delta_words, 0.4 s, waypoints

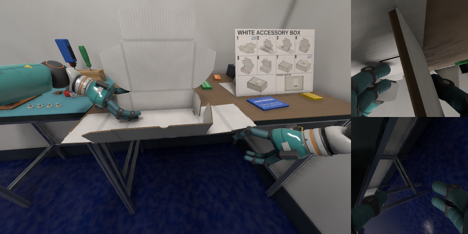R 228 304 264, -52 68 52, 59 72 -35, 62, tips 0 -40 146, 12 39 147, -12 39 147. L -134 207 360, 86 49 10, 4 -27 96, 53, tips 0 36 145, 12 -34 146, -12 -34 147. Base. Head -6 35. Camera 1041, 0 57 82, 100 0 0

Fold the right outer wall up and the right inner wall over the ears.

R left 5 up 72 away 3 tipaway 0 open 1t500499499i500500500m500500500 L left 1 down 13 near 2 tipleft 1 close 1t500495499i500494501m500500500 B500500500
